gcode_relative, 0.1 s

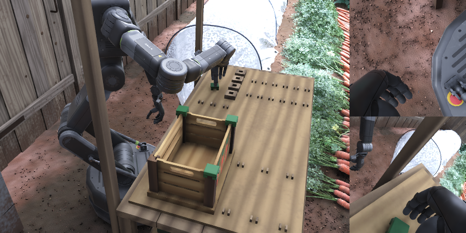R 431 -201 913, 0 0 -100, 19 98 0, 44, tips 15 17 124, 21 76 126, 4 76 125, -12 76 121, -28 78 109. L 171 250 411, -65 5 -76, -76 8 65, 42, tips 15 -18 125, 21 -75 125, 4 -75 125, -12 -76 122, -27 -78 109. Base. Camera 21 -1518 1672, 14 81 -57, 99 -17 -1

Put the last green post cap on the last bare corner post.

T1 G91 G1 X0.4 Y0.2 Z-7.0 A-0.1 B-0.5 C-0.1 S38.8
T1 M100 (thumb) -0.8 -2.7 0.2
T1 M100 (index) 0.8 2.7 0.0
T2 G91 G1 X0.0 Y0.0 Z0.0 A0.0 B0.0 C0.0 S41.5
